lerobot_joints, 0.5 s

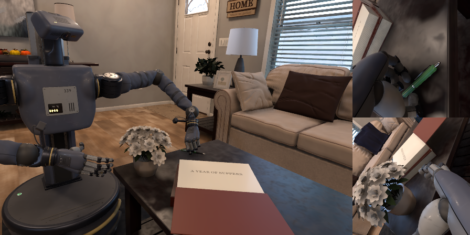R joints 86 41 -124 129 126 25 34, 350 67 129, -35 92 -17, 94 33 -13, 96, tips 15 -36 106, 21 129 108, 4 130 108, -13 131 104, -31 124 84. L joints 73 109 -105 99 140 -37 -106, 332 551 -3, 24 17 -96, -58 82 -1, 11, tips 18 -29 106, 17 -66 107, 6 -44 74, -10 -40 66, -22 -39 60. Torso joints 293. Camera 1105 -158 484, -76 58 -27, 60 80 4
{"right_j1.pos": 86.3, "right_j2.pos": 40.5, "right_j3.pos": -124.0, "right_j4.pos": 129.5, "right_j5.pos": 126.1, "right_j6.pos": 25.4, "right_j7.pos": 34.2, "right_grip.pos": 100, "right_thumb_x.pos": 15.1, "right_thumb_y.pos": -36.4, "right_thumb_z.pos": 105.9, "right_index_x.pos": 21.5, "right_index_y.pos": 129.1, "right_index_z.pos": 107.6, "right_middle_x.pos": 3.9, "right_middle_y.pos": 130.0, "right_middle_z.pos": 108.3, "right_ring_x.pos": -12.7, "right_ring_y.pos": 131.1, "right_ring_z.pos": 104.2, "right_little_x.pos": -30.7, "right_little_y.pos": 124.2, "right_little_z.pos": 84.4, "left_j1.pos": 73.0, "left_j2.pos": 109.3, "left_j3.pos": -105.4, "left_j4.pos": 99.3, "left_j5.pos": 139.5, "left_j6.pos": -37.4, "left_j7.pos": -105.9, "left_grip.pos": 11, "left_thumb_x.pos": 17.6, "left_thumb_y.pos": -29.1, "left_thumb_z.pos": 106.4, "left_index_x.pos": 17.4, "left_index_y.pos": -65.7, "left_index_z.pos": 107.3, "left_middle_x.pos": 6.2, "left_middle_y.pos": -43.7, "left_middle_z.pos": 74.4, "left_ring_x.pos": -9.8, "left_ring_y.pos": -40.0, "left_ring_z.pos": 66.0, "left_little_x.pos": -21.6, "left_little_y.pos": -38.8, "left_little_z.pos": 59.6, "t1.pos": 293.0}

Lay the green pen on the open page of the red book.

{"right_j1.pos": 86.4, "right_j2.pos": 40.4, "right_j3.pos": -124.0, "right_j4.pos": 129.5, "right_j5.pos": 126.2, "right_j6.pos": 25.5, "right_j7.pos": 34.2, "right_grip.pos": 100, "right_thumb_x.pos": 15.1, "right_thumb_y.pos": -36.4, "right_thumb_z.pos": 105.9, "right_index_x.pos": 21.4, "right_index_y.pos": 128.5, "right_index_z.pos": 107.7, "right_middle_x.pos": 3.9, "right_middle_y.pos": 130.8, "right_middle_z.pos": 108.5, "right_ring_x.pos": -12.6, "right_ring_y.pos": 131.1, "right_ring_z.pos": 104.1, "right_little_x.pos": -31.0, "right_little_y.pos": 124.8, "right_little_z.pos": 83.5, "left_j1.pos": 73.0, "left_j2.pos": 109.3, "left_j3.pos": -105.6, "left_j4.pos": 99.1, "left_j5.pos": 139.5, "left_j6.pos": -37.4, "left_j7.pos": -106.1, "left_grip.pos": 2, "left_thumb_x.pos": 17.5, "left_thumb_y.pos": -33.9, "left_thumb_z.pos": 106.4, "left_index_x.pos": 18.6, "left_index_y.pos": -57.2, "left_index_z.pos": 107.8, "left_middle_x.pos": 6.1, "left_middle_y.pos": -43.3, "left_middle_z.pos": 74.3, "left_ring_x.pos": -9.7, "left_ring_y.pos": -40.0, "left_ring_z.pos": 66.3, "left_little_x.pos": -21.4, "left_little_y.pos": -38.8, "left_little_z.pos": 59.7, "t1.pos": 292.8}
